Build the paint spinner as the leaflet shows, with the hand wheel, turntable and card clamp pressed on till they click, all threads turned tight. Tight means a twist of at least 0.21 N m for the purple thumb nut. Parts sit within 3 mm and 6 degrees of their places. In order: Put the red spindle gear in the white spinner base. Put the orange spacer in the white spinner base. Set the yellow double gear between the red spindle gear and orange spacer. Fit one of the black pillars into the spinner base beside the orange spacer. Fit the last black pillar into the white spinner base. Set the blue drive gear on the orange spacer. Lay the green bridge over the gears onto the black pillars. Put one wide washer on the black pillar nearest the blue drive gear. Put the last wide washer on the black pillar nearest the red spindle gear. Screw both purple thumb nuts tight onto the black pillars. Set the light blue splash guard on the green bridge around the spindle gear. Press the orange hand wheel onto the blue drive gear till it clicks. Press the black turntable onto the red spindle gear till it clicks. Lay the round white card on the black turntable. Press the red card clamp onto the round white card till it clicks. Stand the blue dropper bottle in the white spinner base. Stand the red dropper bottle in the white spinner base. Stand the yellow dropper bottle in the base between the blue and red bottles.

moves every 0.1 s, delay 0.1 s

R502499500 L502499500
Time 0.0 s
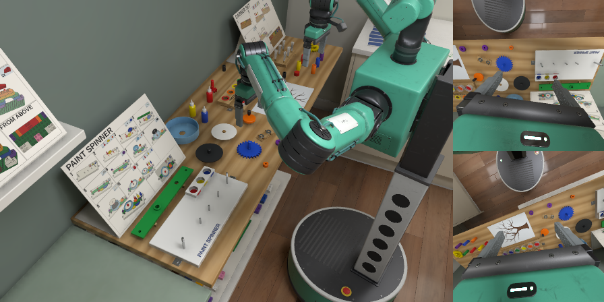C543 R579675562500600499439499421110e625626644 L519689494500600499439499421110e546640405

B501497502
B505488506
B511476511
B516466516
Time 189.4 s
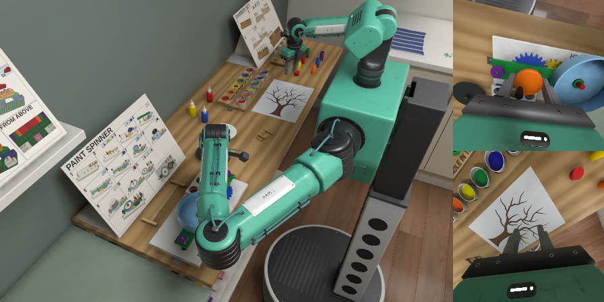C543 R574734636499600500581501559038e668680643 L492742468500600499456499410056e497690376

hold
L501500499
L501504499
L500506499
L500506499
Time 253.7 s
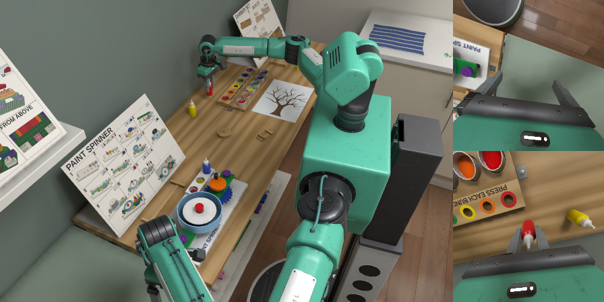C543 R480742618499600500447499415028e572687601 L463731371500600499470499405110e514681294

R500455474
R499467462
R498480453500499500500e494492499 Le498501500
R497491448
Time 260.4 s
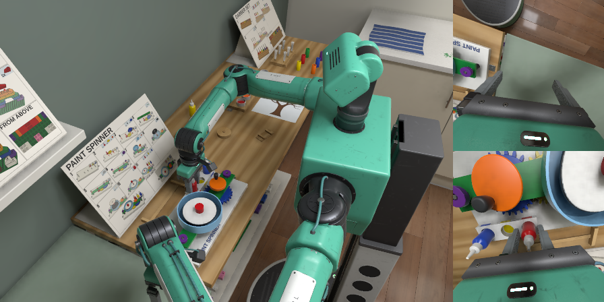C543 R470751474499600500455500411039e512694557 L462732371500600499470499405110e514681294

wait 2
R501487500
R501473500
R501461501
R502456506
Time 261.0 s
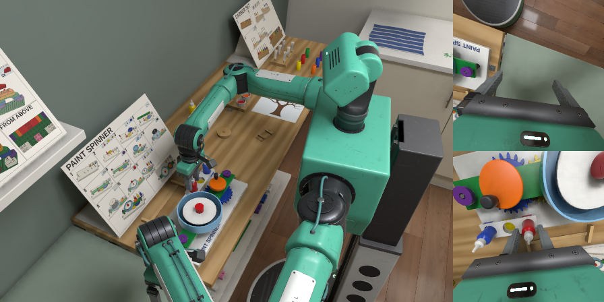C543 R470746473499600500455499411039e512691557 L462732371500600499470499405110e514681294

R504463523
R507478541500500500508
R509490552
R509496554
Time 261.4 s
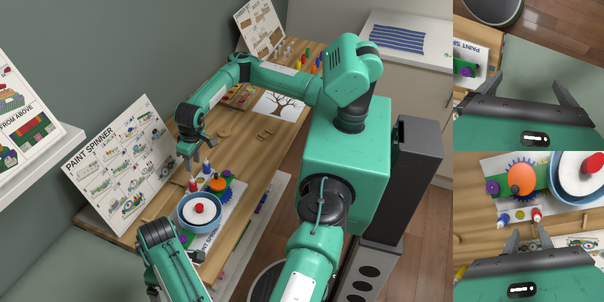C543 R471731483499600500455499411047e516684565 L462732371500600499470499405110e514681294

R508498553
R508499552
R509500552
R509500553
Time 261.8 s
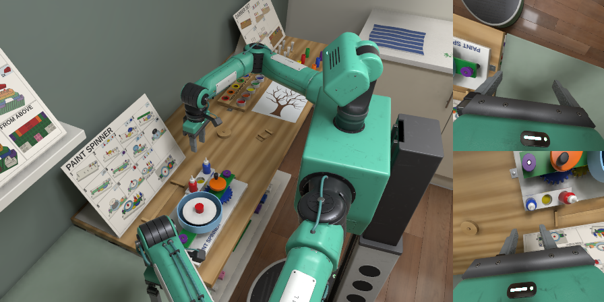C543 R474730507499600499455499411047e531683581 L462732371500600499470499405110e514681294

R507499553
R505499554
R502499553
R498499554
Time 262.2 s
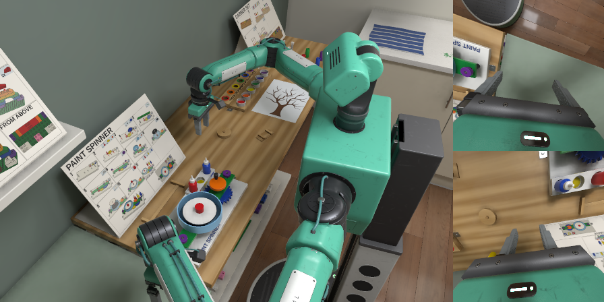C543 R477730530499600499455499411047e548684592 L463731371500600499470499405110e514681294

R493499553
R490500552
R487500551e507497503
R485499551e502496501
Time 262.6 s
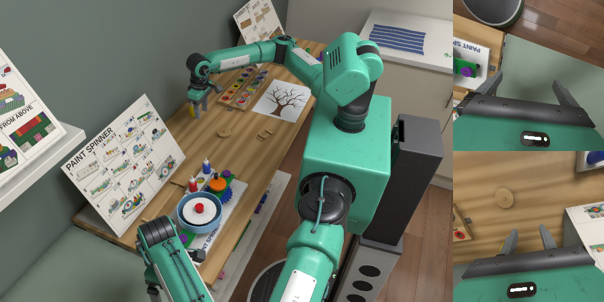C543 R474730554499600499455499411047e557684596 L463731371500600499470499405110e514681294

R485498551e500498500
R485499550e497497499
R486501546e492499497
R488502540e492501497
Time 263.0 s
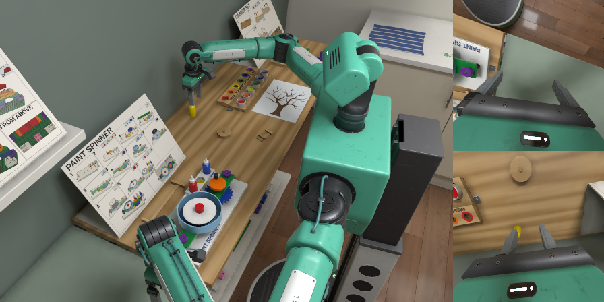C543 R467730577500600499455499411047e558682597 L462732371500600499470499405110e514681294

R491504530
R494505520
R496504511
R499505506
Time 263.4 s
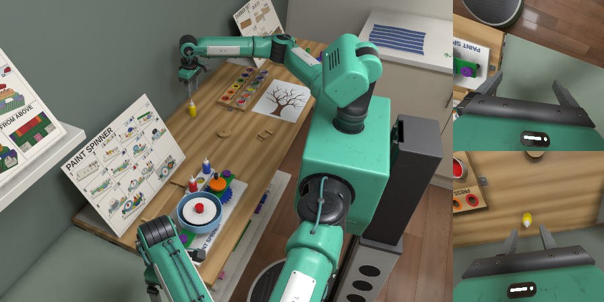C543 R462732591500600499455499411047e556683596 L462731371500600499470499405110e514682294

R500504503
R500503501
hold
hold
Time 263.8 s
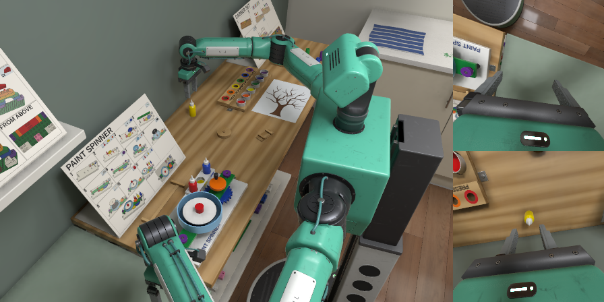C543 R461734593499600500455500411047e556683595 L463731371500600499470499405110e514681294

hold
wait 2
R501500499
hold
hold
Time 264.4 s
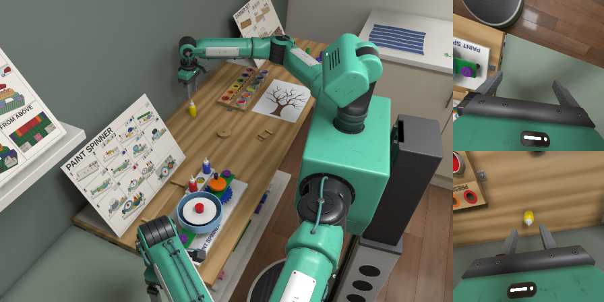C543 R461734592499600500455500411047e555683595 L462731371500600499470499405110e514681294

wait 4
R501509500
R501519500
R501527500
R500530500
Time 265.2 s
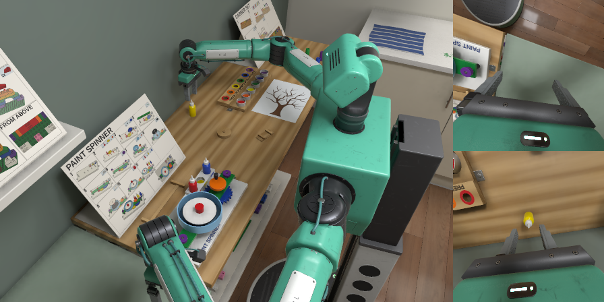C543 R461739592499600500455500411047e555685595 L463731371500600499470499405110e514681294

R501530500
R501525499
R501518499
R502513500
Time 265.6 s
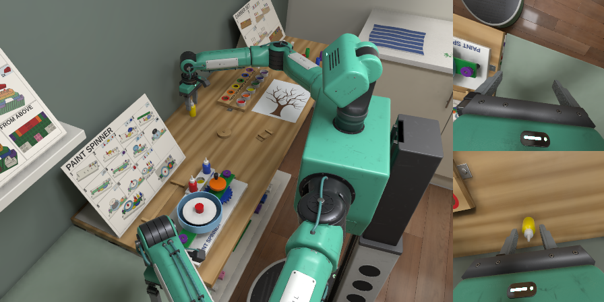C543 R461752592499600500455500411047e555690595 L462731371500600499470499405110e514681294

R501506500
R501501500
hold
R501499500500500500477
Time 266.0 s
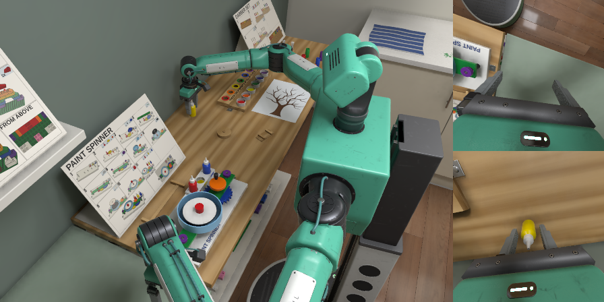C543 R461755592499600500455500411047e555692595 L462731371500600499470499405110e514681294

hold
hold
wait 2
R501499499500500500494
hold
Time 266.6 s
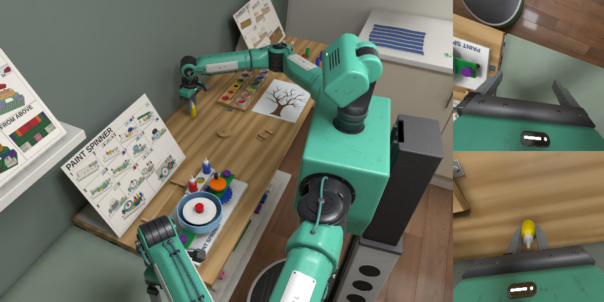C543 R461755592500600500455500411028e555692595 L462731371500600499470499405110e514681294

R501499500
hold
R501497500
R501487500
R502474499
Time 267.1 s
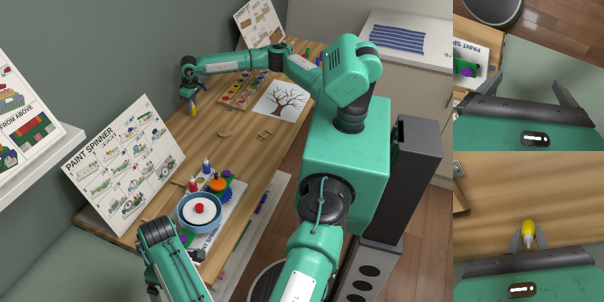C543 R461755592500600500455500411028e555692594 L462731371500600499470499405110e514681294

R502460496
R502452493
R503450485
R504454475
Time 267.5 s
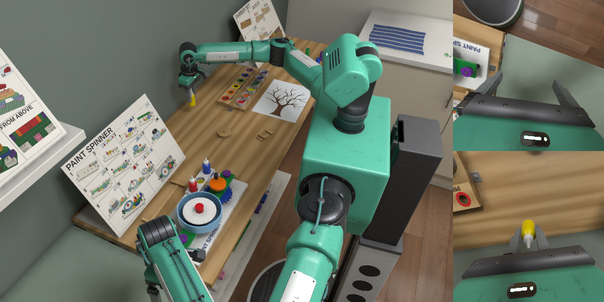C543 R461737590499600500455500411028e556686595 L463731371500600499470499405110e514681294

R506467464e497486499
R507480454
R508491448
R508497446
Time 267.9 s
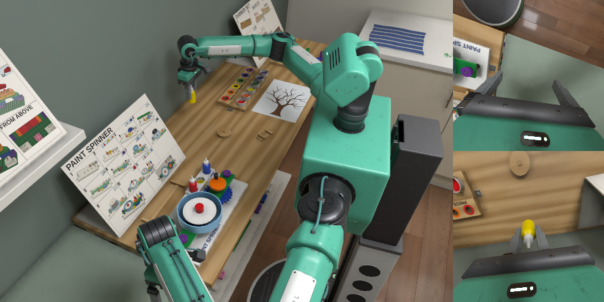C543 R464724573499600500455500411028e555680595 L463731371500600499470499405110e514681294

R508499447
R509500446
R509500447
R508500447
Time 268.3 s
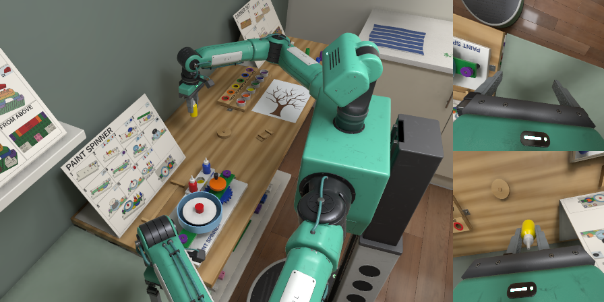C543 R467724549499600500455500411028e550681593 L462732371500600499470499405110e514681294

R508500447
R509500446e475497485
R509499446e473497482
R508498448
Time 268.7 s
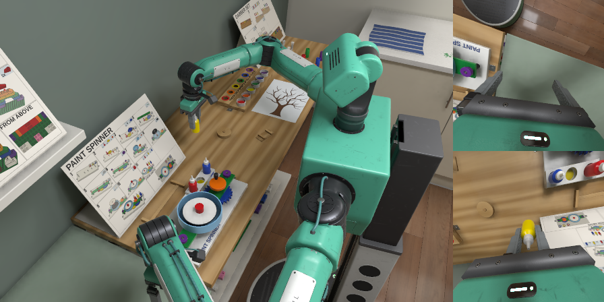C543 R470724524500600500455500411028e541680588 L462732371500600499470499405110e514681294

R508499448
R508501448
R508505448
R508511451
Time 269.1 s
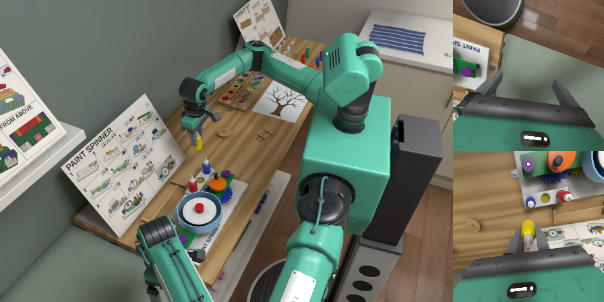C543 R473725501500600500455500411028e529681578 L462732371500600499470499405110e514681294

R506522462
R505531474
R504528486
R503521495
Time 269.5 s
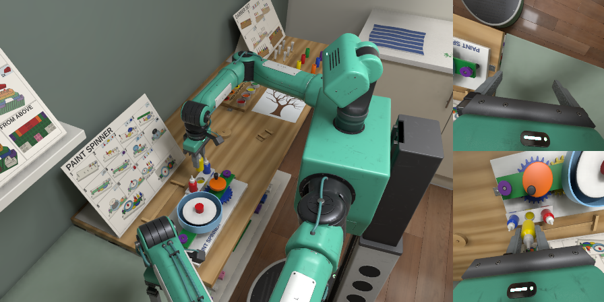C543 R476736485500600500455500411028e519686568 L462732371500600499470499405110e514681294

R502514499
R501509500
R501505500
R501503500
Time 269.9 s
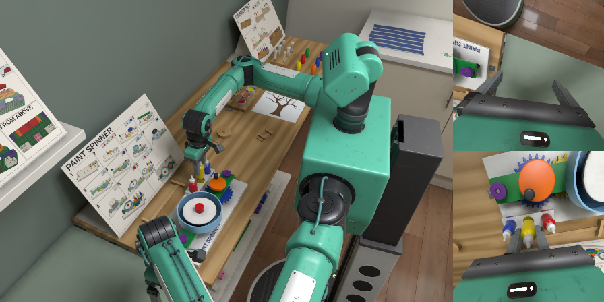C543 R476742484500600500455500411028e519690567 L462732371500600499470499405110e514681294

R501501501
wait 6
R502499501
hold
hold
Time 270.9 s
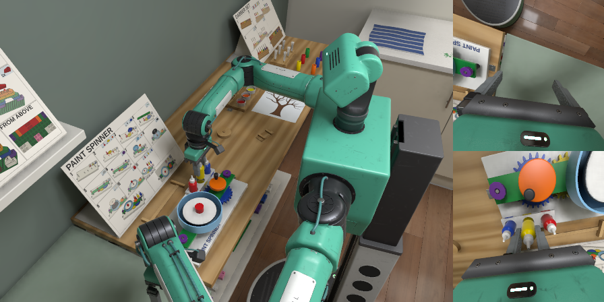C543 R476742484500600500455500411028e519690567 L462732371500600499470499405110e514681294

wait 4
R501504501500499500500
R501508501
R501508501
R501506501
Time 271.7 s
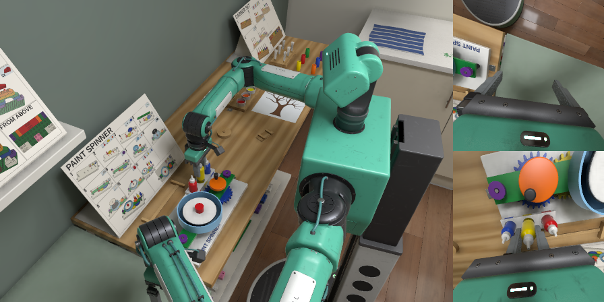C543 R476744484500600500456500410028e519691567 L462732371500600499470499405110e514681294

R500505501
R499505502
R500505502
R502505501
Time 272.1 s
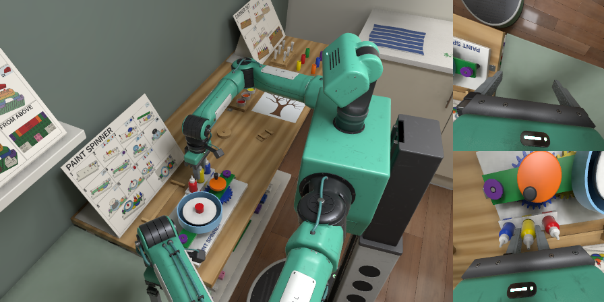C543 R475747485500600500456500410028e519693567 L462732371500600499470499405110e514681294

hold
hold
hold
R501502500
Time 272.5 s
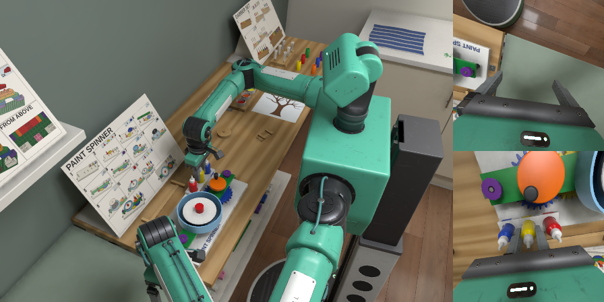C543 R475749485500600500456500410028e519694568 L462732371500600499470499405110e514681294

R501504501
R501505501
R501504501
hold
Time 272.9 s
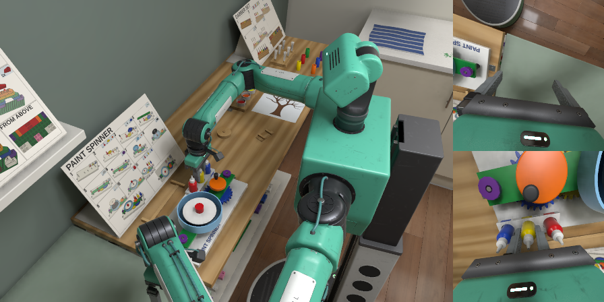C543 R475751485500600500456500410028e520695567 L462732371500600499470499405110e514681294

hold
R502501500500500500511
hold
hold
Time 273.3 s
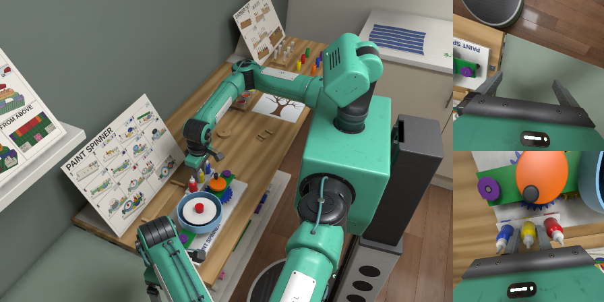C543 R475751485500600500456500410039e520695567 L462732371500600499470499405110e514681294

R501498501
R501498501
hold
hold
R501487501
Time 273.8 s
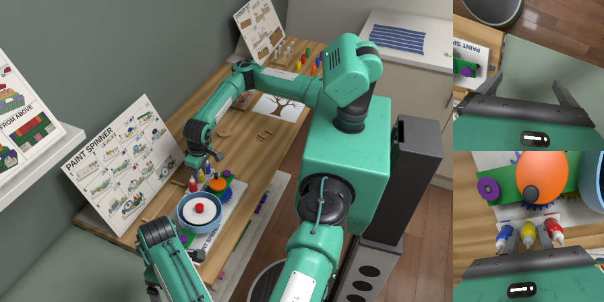C543 R475751485500600500456500410039e520695567 L462732371500600499470499405110e514681294

R501473501
R502460500
R503452500
R510450497
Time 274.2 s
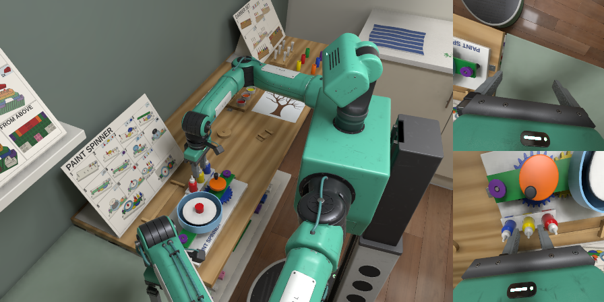C543 R475741485499600500456500410039e519690568 L462732371500600499470499405110e514681294

R520453494500500500540
R530461492500500500540e500477500
R535470491500500500530
R529480492
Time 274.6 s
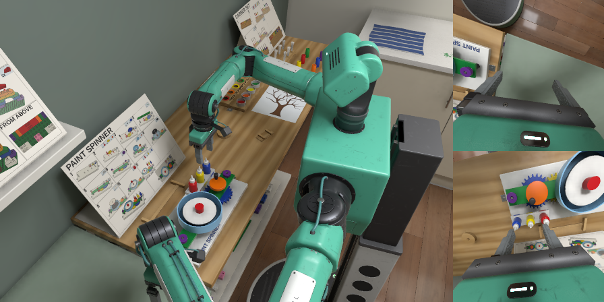C543 R483720482499600500456499410071e519679568 L462732371501600499470499405110e514680294

R520489495
R510494498
R504498499
hold
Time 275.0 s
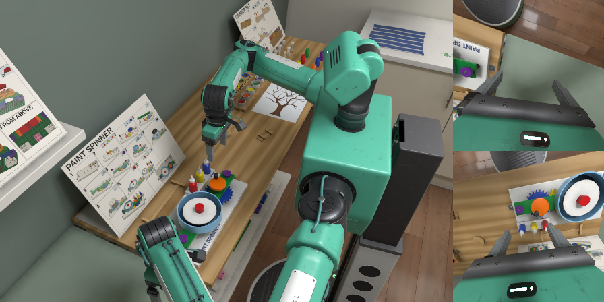C543 R492714480499600500456499410079e519675568 L462732371500600499470499405110e514680294

hold
hold
hold
hold
